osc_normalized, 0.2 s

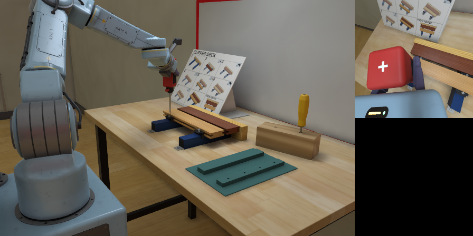R 603 345 224, 72 42 -55, 50 -86 0, 41. Base. Camera -52 -665 431, 52 80 -31, 84 -55 0

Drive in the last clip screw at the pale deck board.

[-0.025, -0.185, 0.020, 0.000, 0.000, 0.000, 0.12, 0.000, 0.000, 0.000]
